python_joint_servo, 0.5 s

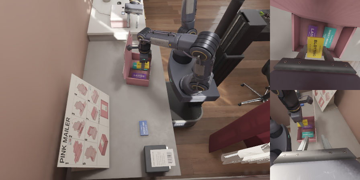R joints -18 11 -21 87 29 77 -88, 461 -143 258, 13 70 -70, 98 -18 0, 44. L joints -27 24 7 99 -21 70 38, 400 54 116, 0 1 -100, -8 -100 -1, 53. Torso joints 365. Base. Camera 484 699 878, -3 -51 -86, -100 4 1
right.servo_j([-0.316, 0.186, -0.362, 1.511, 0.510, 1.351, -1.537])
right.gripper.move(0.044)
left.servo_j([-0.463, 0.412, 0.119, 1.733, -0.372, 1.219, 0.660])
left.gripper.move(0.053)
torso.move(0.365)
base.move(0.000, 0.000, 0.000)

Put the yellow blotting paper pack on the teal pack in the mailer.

right.servo_j([-0.316, 0.186, -0.362, 1.512, 0.511, 1.351, -1.538])
left.servo_j([-0.527, 0.636, 0.132, 1.697, -0.414, 1.066, 0.709])
left.gripper.move(0.047)
